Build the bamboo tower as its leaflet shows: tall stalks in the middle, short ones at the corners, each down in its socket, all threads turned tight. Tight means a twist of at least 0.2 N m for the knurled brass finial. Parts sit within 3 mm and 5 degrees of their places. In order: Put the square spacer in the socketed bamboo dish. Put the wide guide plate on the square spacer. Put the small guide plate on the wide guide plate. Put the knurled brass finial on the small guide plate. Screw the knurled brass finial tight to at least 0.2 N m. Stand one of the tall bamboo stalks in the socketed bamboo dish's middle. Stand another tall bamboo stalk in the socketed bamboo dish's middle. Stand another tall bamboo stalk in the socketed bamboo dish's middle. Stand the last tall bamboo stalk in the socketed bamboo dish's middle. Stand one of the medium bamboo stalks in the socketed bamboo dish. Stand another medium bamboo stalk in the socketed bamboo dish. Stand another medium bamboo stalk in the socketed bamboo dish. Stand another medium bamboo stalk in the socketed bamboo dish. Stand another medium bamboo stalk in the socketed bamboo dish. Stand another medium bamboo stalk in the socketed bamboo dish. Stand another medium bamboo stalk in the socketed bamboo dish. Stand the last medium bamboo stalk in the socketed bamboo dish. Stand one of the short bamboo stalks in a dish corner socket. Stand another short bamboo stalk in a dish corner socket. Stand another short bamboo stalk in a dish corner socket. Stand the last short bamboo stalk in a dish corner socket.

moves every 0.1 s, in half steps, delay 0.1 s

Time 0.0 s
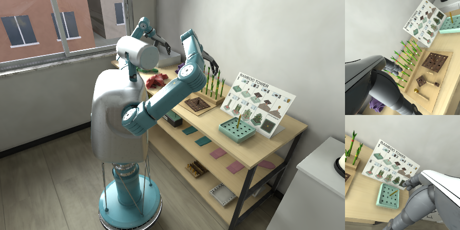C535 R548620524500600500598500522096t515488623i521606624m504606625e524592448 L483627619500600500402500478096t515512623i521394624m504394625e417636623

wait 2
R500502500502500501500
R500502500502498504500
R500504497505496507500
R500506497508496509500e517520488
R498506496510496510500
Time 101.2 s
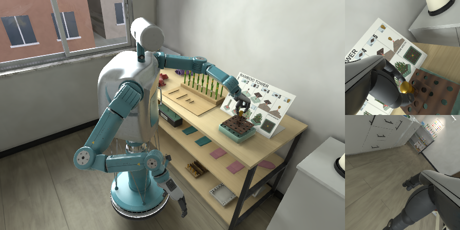C535 R509706382499600499573500431096t515488623i521606624m504606625e419668406 L611680521500600499407500463017t515476624i515430625m506457571e546629573

L497500500502424501500m500499502
L496502499502458501500
L496502499502486501500
L499502502m500500501
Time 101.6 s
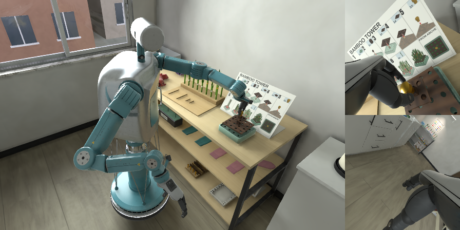C535 R509706381499600500573500431096t515488623i521606624m504606625e419668406 L611680520500600500438500421017t515476624i515430625m506456574e543629554

hold
Lt500496500i500505500
Lt500495500
Li500505500
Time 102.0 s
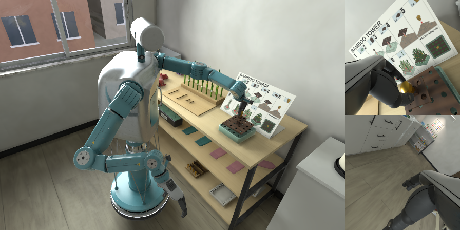C535 R509706382500600500573500431096t515488623i521606624m504606625e419668406 L610680521500600500439500421015t515474624i515433626m506457574e543629553

Lt500499500i500506500
Lt500496499i500505499m500500499
Lt501491498i502510497m500500497
Lt501485496i502514495
Lm500500497
L500500500500512500500t501485496i502514496m500500497
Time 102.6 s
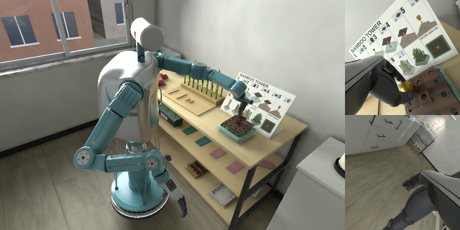C535 R509706382499600500573500431096t515488623i521606624m504606625e419668406 L610680521500600500439500421010t515471624i515436625m506456572e543629553

L500500500500544500500m500500497e516498568
L500500500500572500500m500500497
L502500501499588502500m500500497
L500500500499598502500e506498606
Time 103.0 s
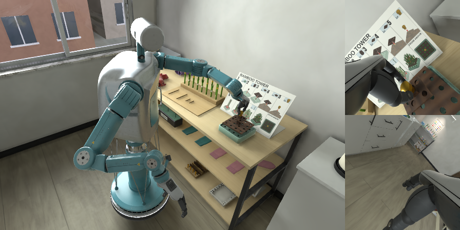C535 R509706382500600500573500431096t515488623i521606624m504606625e419668406 L610680521500600500415500448010t515471624i515436625m507456568e546629565

L500500500499604502500m500500497
L500500500500606500500
L500500500499604502500m500500497
L500500500499600502500e491500545
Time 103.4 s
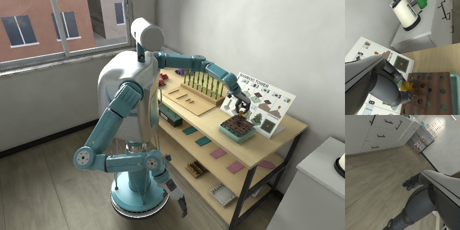C535 R509706382500600500573500431096t515488623i521606624m504606625e419668406 L611680521500600501402500520010t516471624i515435626m507456565e546629585

L501500498497594500500
L501500498497588500500i502516495m500499499
L501500498497584500500
L501500498500582500500
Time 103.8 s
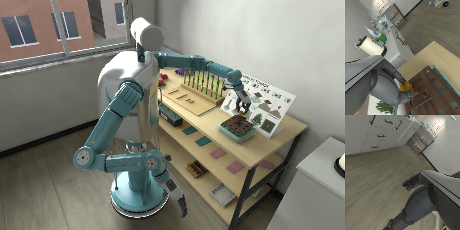C535 R509706382500600500573500431096t515488623i521606624m504606625e419667406 L611680521500600500431500572010t516471624i515435626m507456563e544631590

L501500498501580498500
L500500500500562500500
L498500499500530500500
hold
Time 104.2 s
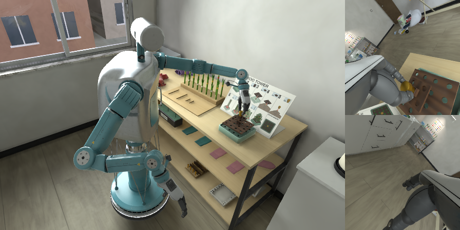C535 R509706382499600500573500431096t515488623i521606624m504606625e419667406 L611680521500600499480501598010t516471624i515436625m507455563e546632577

L500498500501502498500
hold
hold
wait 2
L498500499t500490497i502511497
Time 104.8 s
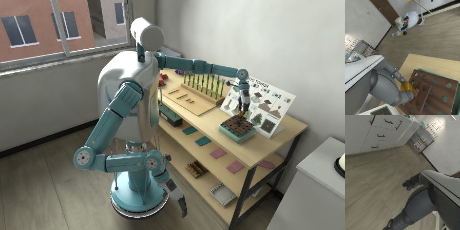C535 R509706382499600500573500431096t515488623i521606624m504606625e419667406 L611680521500600500482500598010t516471624i515436625m507455563e546632576

L497500497500494500500t500496499i501504499
L498500499500466500500t500501500i500499500e499500548
L498500499500438500500i500498500
L497500500500422500500t501501500i500498500
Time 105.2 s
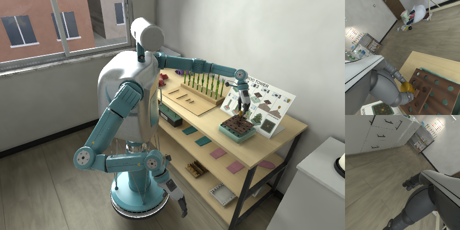C535 R509706382499600500573500431096t515488623i521606624m504606625e419667406 L611680520500600500472500596013t515473624i515435626m507455563e546632580

L497500500499418502500t501502500i500498500
L500500500497416500500t501504500i500496500
L500500500497412500500
L500500500500408500500t500502500m500500502
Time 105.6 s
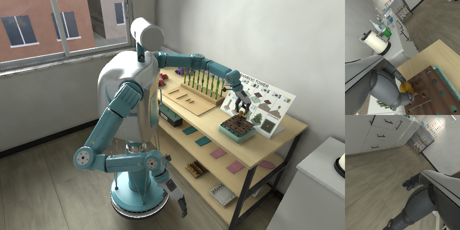C535 R509706382500600500573500431096t515488623i521606624m504606625e419667406 L610680520500600500419500558017t516476624i515431626m507455563e545629590

L500500500500402500500m500501506
L503498500500396500500
L503498500500394500500m500500506
L500498500500394500500i500501500m500500506
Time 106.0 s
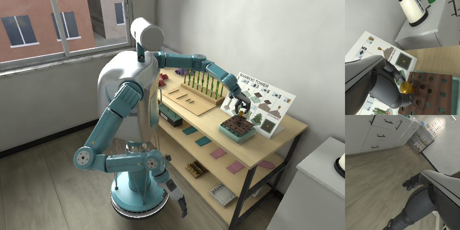C535 R509706382499600500573500431096t515488623i521606624m504606625e419667406 L611680521500600500400500490019t516477624i515430626m507456568e546627582

L497500500500400500500t499499500
L497500500502408501500
L497502500502424501500
L497502500502456501500m499500501
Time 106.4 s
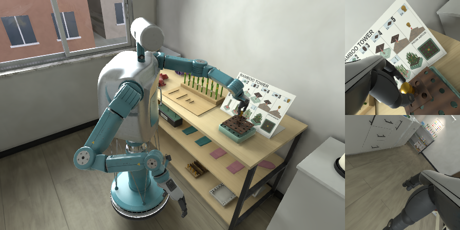C535 R509706382499600499573500431096t515488623i521606624m504606625e419667406 L611680521500600499430500429018t515476624i515430626m507456573e545628561

L497502500502484501500
hold
hold
Lt500496500i500505500
Lt500495500i500506500
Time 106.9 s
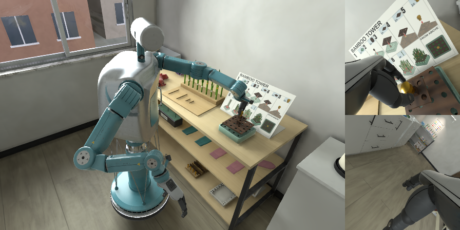C535 R509706382500600500573500431096t515488623i521606624m504606625e419667406 L610680521500600500440500420018t515476624i515430626m506456574e543628553

Lt500495500i500506500
Lt500495500i500506500
Lt500496499i500506498
Lt501491497i502511496m500500497
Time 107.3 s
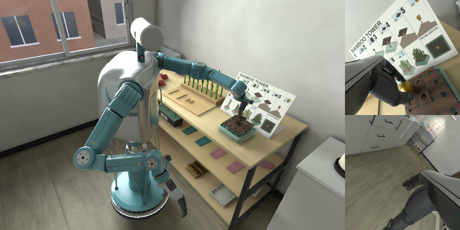C535 R509706382500600500573500431096t515488623i521606624m504606625e419667406 L610680521500600500439500420012t515472625i515435626m506456574e543628553

Lt501486496i502515495
Lt501486496m500500497
L500500500500510500500t501486496m500500497
L500500500500540500500t501486496m500500497e516494562
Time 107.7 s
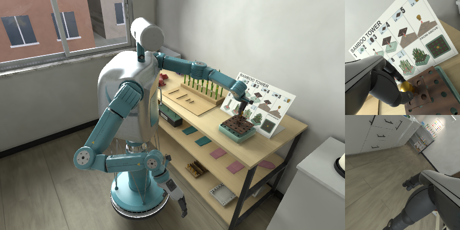C535 R509706382499600500573500431096t515488623i521606624m504606625e419667406 L610680521500600500439500421010t515471624i515436625m506456571e543628553

L500500500500570500500m500500497
L500500500500588500500
L501500498499598502500m500500497
L501500498499602502500e500498601
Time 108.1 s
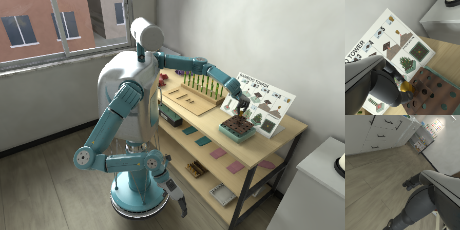C535 R509706382500600500573500431096t515488623i521606624m504606625e419667406 L611680521500600501407500462010t515471624i515436625m506456568e546628569

L500500500497604500500
L500500500499604502500m500500497
L498500499500602500500e493502543
L500500497498596499500
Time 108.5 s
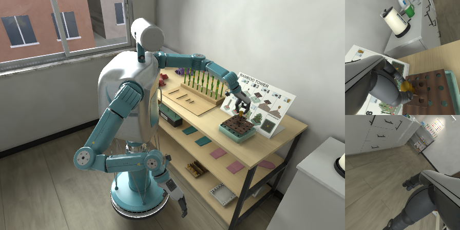C535 R509706382500600500573500431096t515488623i521606624m504606625e419668406 L611680521500600501407499536010t515471624i515436625m506456565e545628587

L501500498498588499500i503515495m500499499
L501500498500584500500
L501500498500582500500
L500500500500580500500
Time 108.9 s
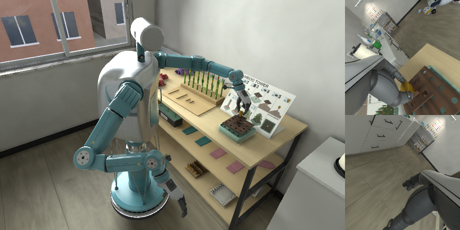C535 R509706382499600500573500431096t515488623i521606624m504606625e419667406 L611680520500600500447500585011t515471624i516436625m506455563e545631588

L498500499500564500500
L497500497500536500500
hold
hold
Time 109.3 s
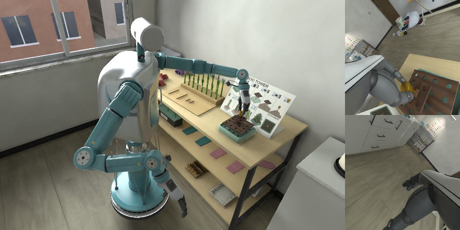C535 R509706382499600500573500431096t515488623i521606624m504606625e419667406 L611680520500600499481501598011t515472624i516437625m506455563e546632576

hold
Lt501492498i501508498
L497498500501494498500t500499500i500501500
L497500500503466500500t500501500i500499500e498498553
L499500502502438501500t500501500i500498500
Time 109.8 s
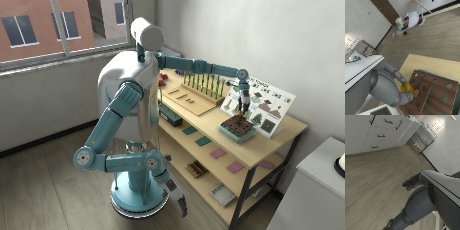C535 R509706382499600500573500431096t515488623i521606624m504606625e419667406 L611680520500600500480500598012t514472624i516436625m506455563e546632577

L499500502500422500500t501502500i500498500
L499500502498418499500t501502500i500498500
L497500500498416499500i500498500
L500500500497414500500
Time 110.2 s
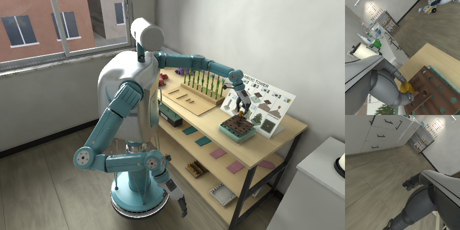C535 R509706382500600500573500431096t515488623i521606624m504606625e419668406 L610680520500600501434499576016t515475624i516433626m506455563e545629589

L501500498499410502500t500501500
L501500498500404500500
L500500500500398500500m500501503
L502498501500396500500i499499500m500500506
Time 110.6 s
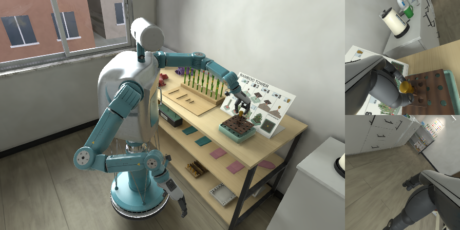C535 R509706382499600500573500431096t515488623i521606624m504606625e419668406 L610680520499600500402499520017t515476624i516432626m506455563e546626586

L500498500501394498500m500500506
L498500499501398498500m500500504
L498502499502406501500m500500502
L497502500502420501500m500500502
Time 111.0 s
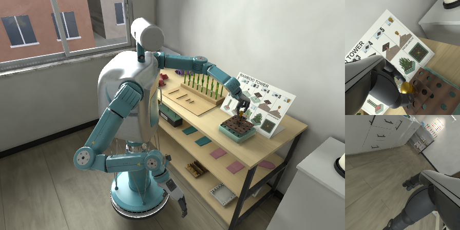C535 R509706382499600500573500431096t515488623i521606624m504606625e419668406 L611680521501600499415500448018t515476624i515430626m506456569e546627568

L496502499502454501500m500500502
Lm500500502
Lm500500502
Lm500500502
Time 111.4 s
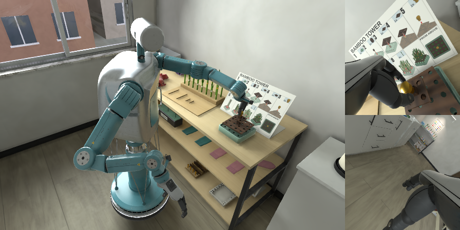C535 R509706381499600500573500431096t515488623i521606624m504606625e419668406 L610680520500600500439500421018t515476624i515430626m506456571e543628553

L498500499500500500500t500496500i500505500m500500503
Lt500495500i500506500
Li500506500
Lt500496500i500501499
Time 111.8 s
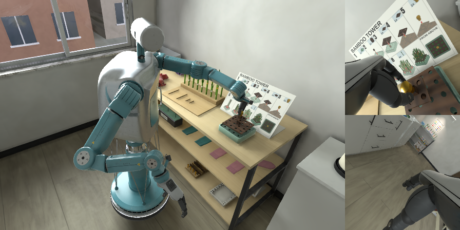C535 R509706382500600500573500431096t515488623i521606624m504606625e419668406 L610680521500600500439500421014t515473624i515433626m506456574e543628553

L500500500t501497499i501505498
Lt501492498i502511497m500500498
Lt501487496i502516496m500500497
Lt501486496i502516496m500500497
L501500498500510500500m500500497e504492514
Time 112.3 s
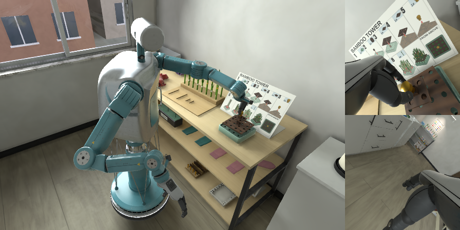C535 R509706382500600500573500431096t515488623i521606624m504606625e419668406 L610680521500600500439500421010t515471624i515436625m506456572e543628553

L501500498500540500500m500500497
L500500500500568500500m500500497
L500500500499588502500m500500497
L500500500499598502500e507494607
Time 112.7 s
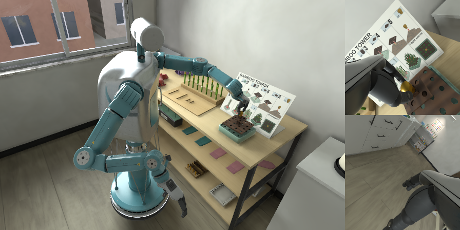C535 R509706382500600500573500431096t515488623i521606624m504606625e419668406 L610680521500600500416501446010t515471624i515436626m507456569e546627564

L500500500499604502500m500500497
L500500500499604502500
L498500499499600502500m500500497
L498502499499596502500e492500548
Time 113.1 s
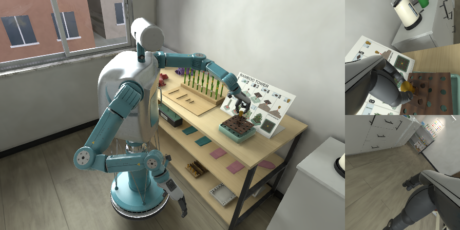C535 R509706382500600500573500431096t515488623i521606624m504606625e419668406 L611680521500600500402500518010t515471624i515436626m507456566e546627584

L498500499499590502500m500499497
L500500500499584502500
L500500500499582502500
L498500499500580500500
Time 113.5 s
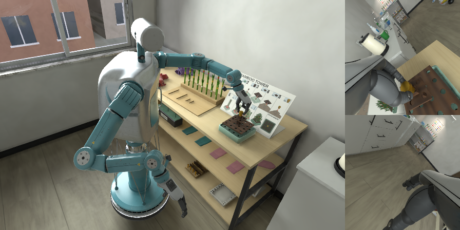C535 R509706382500600500573500431096t515488623i521606624m504606625e419668406 L611680521500600500432500574011t515471624i515436626m507455563e545628590

L501500498500578500500
L498500499500570500500
L498500499500544500500
hold
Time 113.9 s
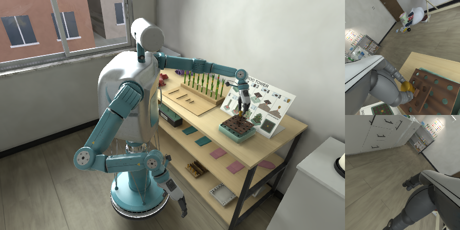C535 R509706382499600500573500431096t515488623i521606624m504606625e419668406 L611680520500600499478501598011t515471624i515436626m507455562e546632579

L498500499501504498500
hold
hold
L497500500t501490498i502510497
L497500500500494500500t500497499i500503499
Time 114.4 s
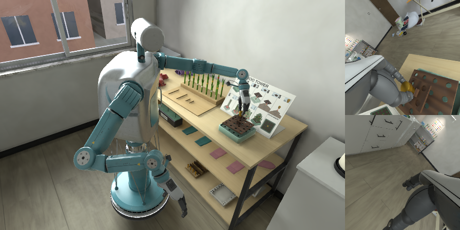C535 R509706382499600500573500431096t515488623i521606624m504606625e419668406 L611680520500600500482500598011t515471624i515436626m507455562e546631576

L499500502502466501500t500501500i500499500e496496546
L499500502502436501500t501501500i500499500
L499500502500422500500t501502500i500498500
L499500502498420499500t501502500i500498500
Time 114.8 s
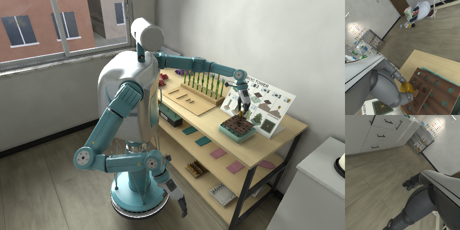C535 R509706382500600500573500431096t515488623i521606624m504606625e419668406 L611680520500600501459499591014t514473624i515434626m507455562e545631584

L500502500498420499500t500504500i500497500
L498500499500414500500t500502500i500497500e499504502
L498498499500404500500m500500501
L502500501498398499500m500501505
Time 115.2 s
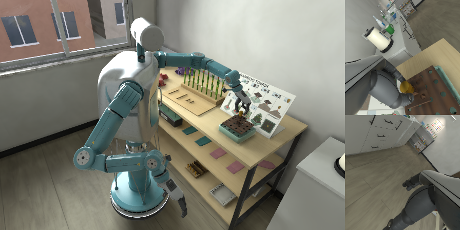C535 R509706382500600500573500431096t515488623i521606624m504606625e419668406 L610680521500600501415499553018t515476624i515431626m507455562e545628590

L503500500498396499500m500501506
L500500500500394500500m500500506
L500500500502394501500m500500504
L497500500502400501500e497494391
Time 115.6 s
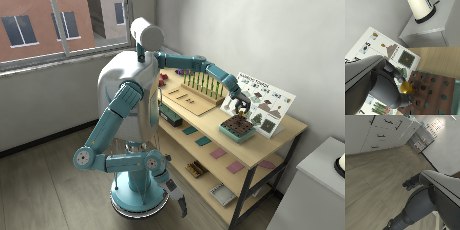C535 R509706382499600500573500431096t515488623i521606624m504606625e419668406 L611680521500600499402500481019t515476624i515430626m507456568e546629578

L497502500502406501500m500500502
L499500502503422500500m499500502
L496502499502456501500
Lm500500502
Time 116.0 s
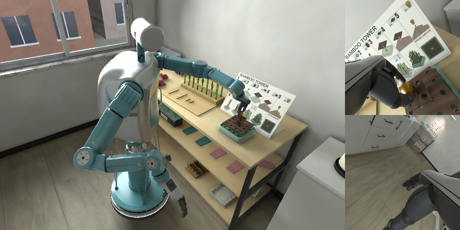C535 R509706382499600500573500431096t515488623i521606624m504606625e419668406 L611680521500600500435500424019t515476624i515430626m507456571e544628556

L499500502m500500502
hold
Lt500496500i500506499m500500502
Li500507499
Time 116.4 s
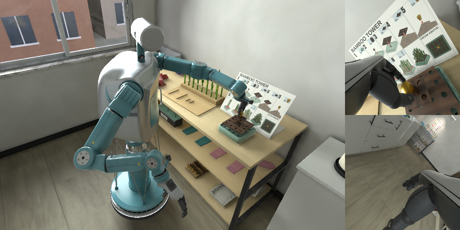C535 R509706382500600500573500431096t515488623i521606624m504606625e419668406 L610680521500600500440500420018t515476624i515430626m506456573e543628553

Lt500496500i500506500
Lt500496500i500504500
Lt501497499m500500499
Lt501493498i501507498m500500497
Lt501491498i502509497
Lt501491498m500500497
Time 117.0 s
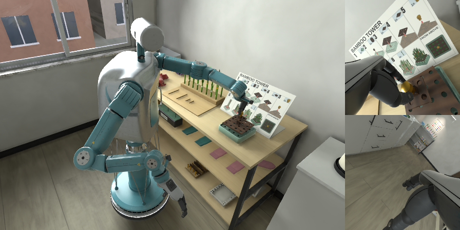C535 R509706382500600500573500431096t515488623i521606624m504606625e419668406 L610680521500600500440500420011t515472624i515436625m506456573e543628553

L501500498500514500500t501489498i502511497m500500497
L501500498500546500500m500500497e516494568
L502500501500574500500t501488497i501512497m500500497
L502502501500592500500t502487497i502514496m500500497
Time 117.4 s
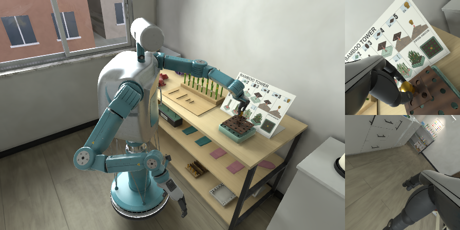C535 R509706382500600500573500431096t515488623i521606624m504606625e419668406 L610680521500600500424500435011t515471624i516436625m506456569e545628559

L503502500500596500500t502486496m500500497
L500500500498566499500m500500497e501496568
Lm500500497
Lm500500497
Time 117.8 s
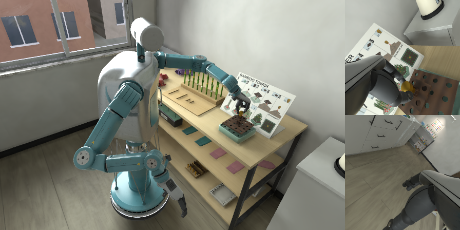C535 R509705382500600500573500431096t515488623i521606624m504606625e419668406 L611680521501600500401501483010t516471624i516436625m507456565e546628578

hold
Lt500489497i501511497m500499499
L500500497t500496499i500504499m500500501
L501502496500496500500t500501500i500499500
L501502496500464503500
